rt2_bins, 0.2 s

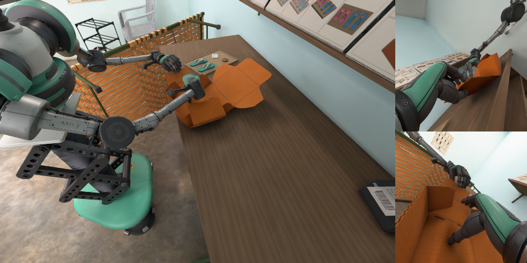R 555 128 842, 0 45 -89, 0 89 45, 96, tips 16 -12 123, 21 104 125, 4 107 126, -12 107 122, -28 104 102. L 511 265 869, 49 -71 -50, -12 52 -85, 21, tips 15 -29 124, 21 -64 126, 4 -65 126, -13 -65 122, -27 -68 109. Base. Camera 476 -617 1369, 10 66 -75, 98 -20 -4

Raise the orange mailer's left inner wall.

0 128 128 128 128 128 128 0 128 128 128 128 128 128 128 128 128 128 128 128 128 128 128 129 124 135 128 128 128 202 128 128 128 128 128 128 128 128 128 128 128 128 128 128 128 128 128 128
